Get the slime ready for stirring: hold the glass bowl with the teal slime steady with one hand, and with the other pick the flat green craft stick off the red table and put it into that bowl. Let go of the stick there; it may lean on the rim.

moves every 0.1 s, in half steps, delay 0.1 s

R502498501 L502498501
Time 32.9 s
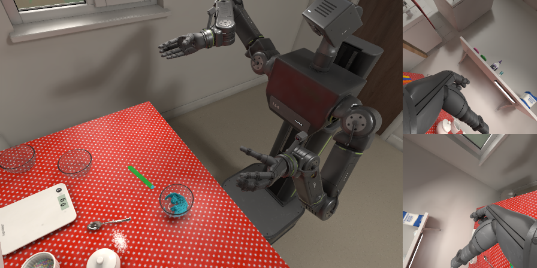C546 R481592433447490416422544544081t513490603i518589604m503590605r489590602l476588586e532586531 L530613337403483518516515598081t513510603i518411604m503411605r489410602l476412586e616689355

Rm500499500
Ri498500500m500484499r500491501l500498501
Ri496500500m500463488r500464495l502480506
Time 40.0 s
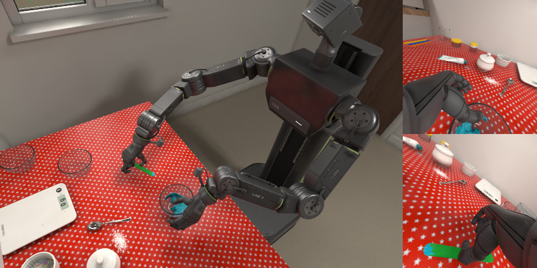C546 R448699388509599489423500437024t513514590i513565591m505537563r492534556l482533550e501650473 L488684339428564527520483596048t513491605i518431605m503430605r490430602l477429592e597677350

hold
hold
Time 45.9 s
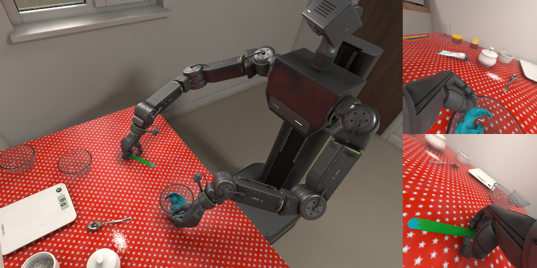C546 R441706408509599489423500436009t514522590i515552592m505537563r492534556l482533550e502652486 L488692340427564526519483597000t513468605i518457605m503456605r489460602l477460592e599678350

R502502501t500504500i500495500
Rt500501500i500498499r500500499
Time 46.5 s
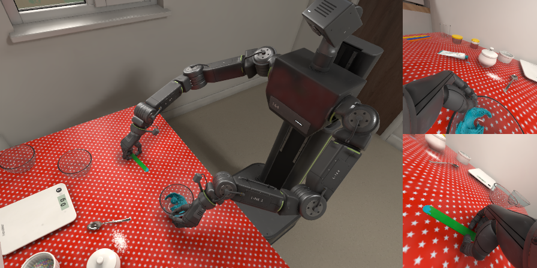C546 R441706408509599489423500436006t515525590i516550592m505537560r492534554l482533549e502652486 L488692340428564526519483597000t513468605i518457605m503457605r489460602l477460592e599678350

Rm500500497r500500498
Rr500500498l501500498
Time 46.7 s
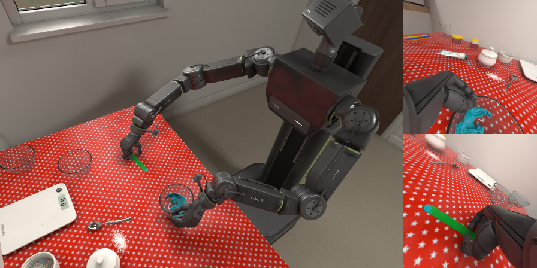C546 R441706408509599489423500436006t515525590i515550592m505537559r492534553l483533548e502652486 L488692340428564526519483597000t513468605i518457605m503457605r489460602l477460592e599678350

Ri502490495m500500497r500500498l500500498
hold
Rm500500498r500500498l500500498
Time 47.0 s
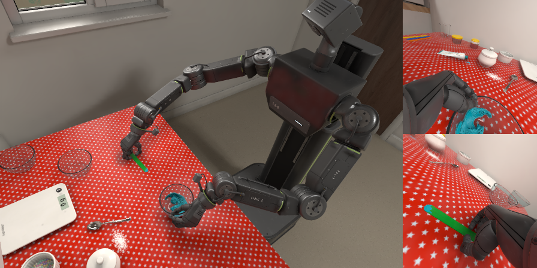C546 R441706408509599489423500436006t515525591i515550592m505537557r492534551l483533546e502652486 L488692340428564526519483597000t513468605i518457605m503457605r489460602l477460592e599678350

R502492499m500500498r500500498
R504484499
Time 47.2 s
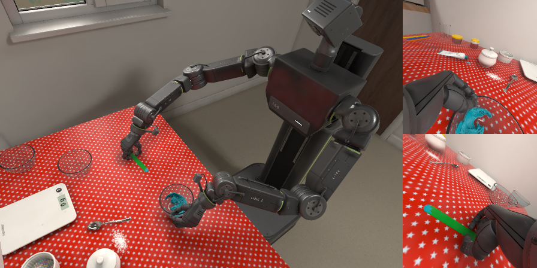C546 R441706408509599489423500436006t515525591i515550592m505537555r492534550l482533545e502652486 L488692340428564526519483597000t513468605i518457605m503457605r489460602l477460592e599678350

R508464494501498502500
R515442483502494507500m500501498r500501499l500501499
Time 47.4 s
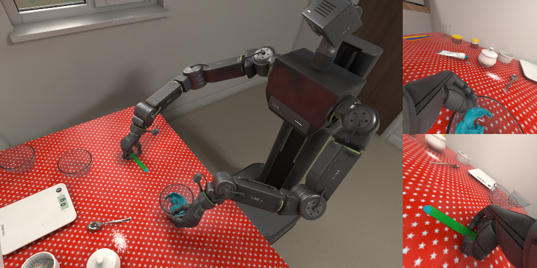C546 R441705408509599489423500436006t515524591i515550592m505537554r492533549l482533545e502651486 L488692340428564526519483597000t513468605i518457605m503457605r489460602l477460592e599678350

R526424465503488513500 Li499510496m501503498
R539414446503484519500
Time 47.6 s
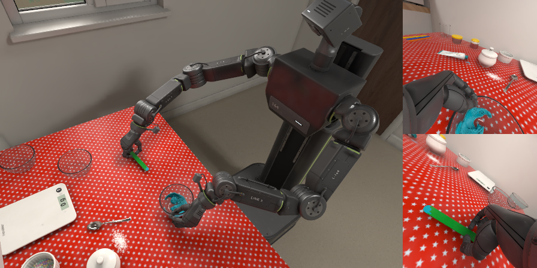C546 R442701407508599490424499435006t515524591i515550592m505537554r492534549l482533544e501650487 L488692340428564526519483597000t513468605i518457605m503457605r489460602l477460592e599678350

R549414430504478524500
R558418418503474528500r500501499l500501499
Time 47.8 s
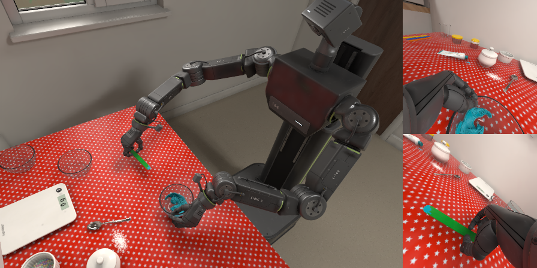C546 R444693403503600491427496431007t515524591i515550592m505538552r492534548l482534544e501647487 L488692340428564526519483597000t513468605i519457606m504457605r489460602l477460592e599678350

R562426411505472530500
R566434406504472532500
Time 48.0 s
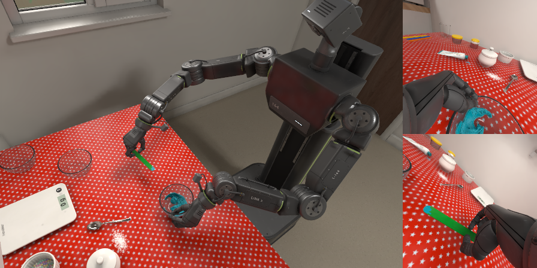C546 R449686396495600492433491426007t515524591i515550592m505538552r492535548l482534543e500645484 L488692340428564526519483597000t513468605i520458606m504457605r489460602l477460592e599678350

R569442402506470534500
R569448400506468534500t500509495r499501499
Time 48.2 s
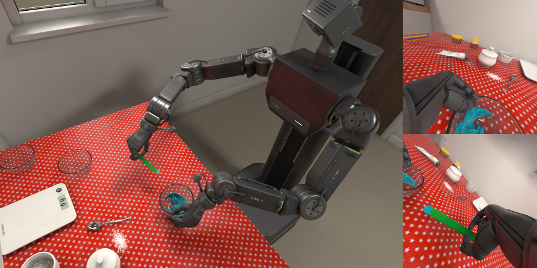C546 R454680388486599493441486421007t515524591i515550592m505538552r492535548l482535543e499644481 L488692340428564526519483597000t513468605i520458606m504457605r489460602l477460592e599678350

R571460403506468534500
R570474405506470534500e501484432
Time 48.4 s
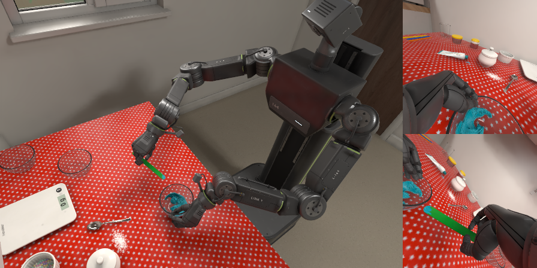C546 R460675379476597493451482415007t515524591i515550592m505538552r492535547l482535543e499643475 L488692340428564526519483597000t513468605i520458606m504457605r489460602l477460592e599678350

R564498413505474530500e503482435
R554524429504478526500e504486445
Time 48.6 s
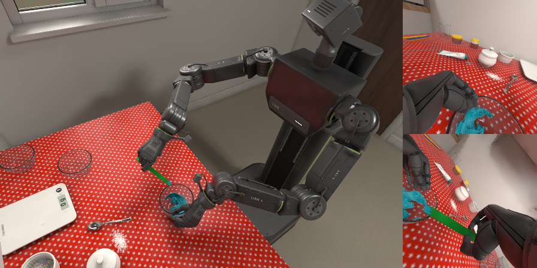C546 R465673370467594492461479410007t515524591i515550592m505538552r491536547l482535543e499642469 L488692340428564526519483597000t513468605i520458606m504457605r489460602l477460592e599678350

R539540452502484517500e506500460
R525540475
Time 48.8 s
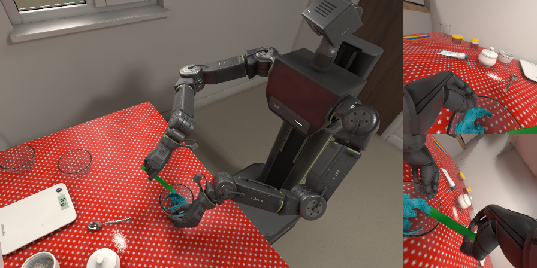C546 R470674363459591491469477408007t515524591i515550592m505538552r491536547l482535543e499640464 L488692340428564526519483597000t513468605i520458606m504457605r489460602l477460592e599678350

R513530491
hold
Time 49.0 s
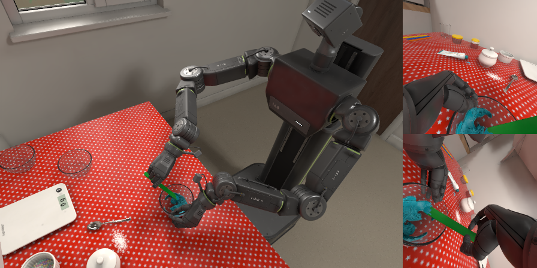C546 R472678360456589490474476406007t515524591i515550592m505538552r491536547l482535543e499641462 L488692340428564526519483597000t513468605i520458606m504457605r489460602l477460592e599678350

hold
hold
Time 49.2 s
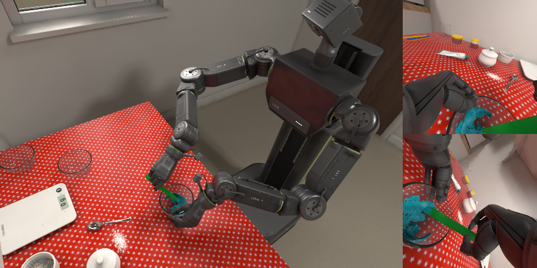C546 R473680360457589490474476406007t515524591i515550592m505538552r491536547l482535543e500642461 L488692340428564526519483597000t513468605i520458606m504457605r489460602l477460592e599678350

Lt502485494i497511495m500502499
hold
R504502501
R504510501499500502500 Li498510496
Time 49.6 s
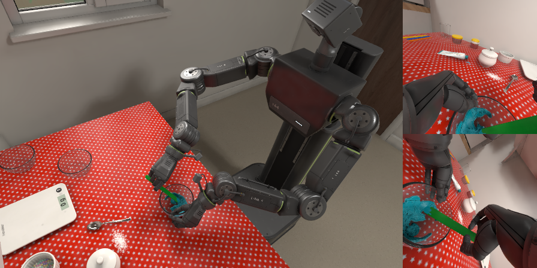C546 R473680360457589490474476406007t515524591i515550592m505538552r491536547l482535543e500642461 L488692340428564526519483597000t513468605i518458605m504457605r489460602l477460592e599678350

R506518500
R508522500
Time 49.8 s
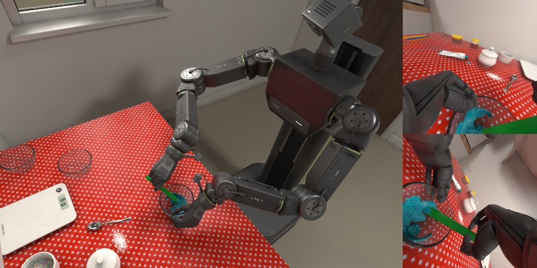C546 R473681360456589489474476406007t515524591i515550592m505538552r491536547l482535543e500642461 L488692340427564526519483597000t513468604i518457605m504457605r489460602l477460592e599678350

R509524498
R509524498
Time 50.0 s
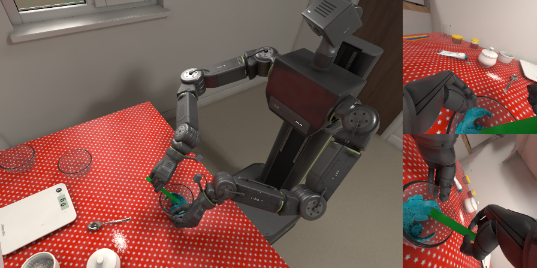C546 R473683359456589489474476407007t515524591i515550592m505538552r491536547l482535543e500644461 L488692340427564526519483597000t513468604i517457606m504457605r489460602l477460592e599678350

R506520500
R506514500
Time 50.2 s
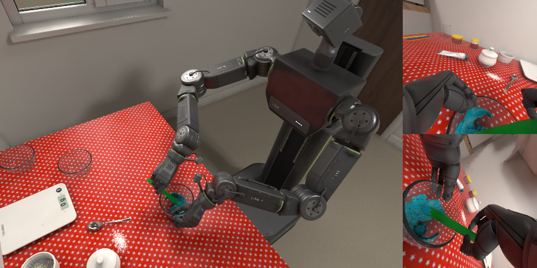C546 R474685359456589489474476406007t515524591i515550592m505538552r491536547l482535543e501645461 L488692340427564526519483597000t513468604i517457606m504457605r489460602l477460592e599678350

R504510501
hold
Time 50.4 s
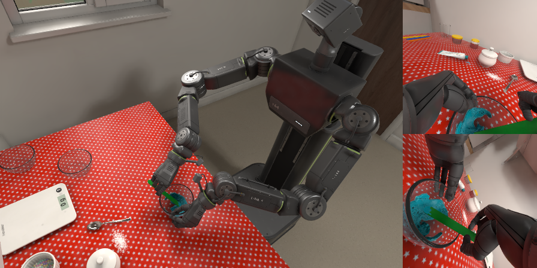C546 R474687359456589489474476406007t515524591i515550592m505538552r491536547l482535543e501646461 L488692340427564526519483597000t513468604i517457606m504457605r489460602l477460592e599678350

hold
R502498501
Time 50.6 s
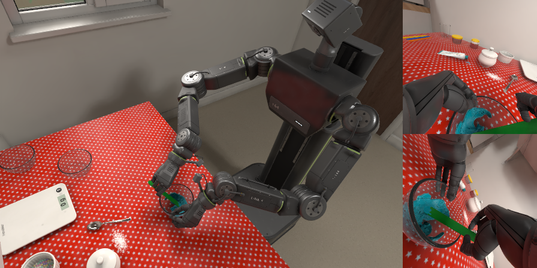C546 R475687359456589489474476407007t515524591i515550592m505538552r491536547l482535543e501646461 L488692340427564526519483597000t513468604i517457606m504457605r489460602l477460592e599678350

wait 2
Rt500505498i501495498
R502500501t499500500i500499500
Rt500499500i500501500
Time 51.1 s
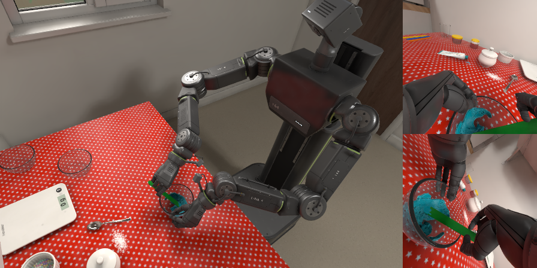C546 R475687359456589489474476407007t515524591i515550592m505538552r491536547l482535543e501646461 L488692340427564526519483597000t513468604i517457606m504457605r489460602l477460592e599678350

R502496501t500498500i500502500
R506480502t500497500i499503500
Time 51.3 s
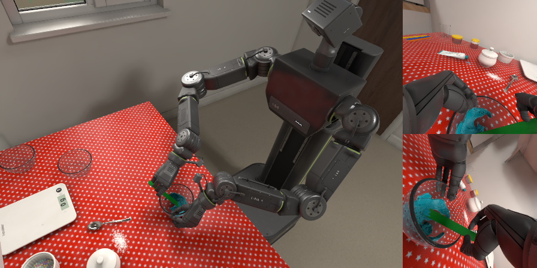C546 R475687359456589489474476407007t514524591i515550592m505538552r491536547l482535543e501646461 L488692340427564526519483597000t513468604i517457606m504457605r489460602l477460592e599678350

R509460506498498501500t500494500i499508500m500499504r500499503l500500502
R515432521491496502500t499491499i499511499m500498506l500499502
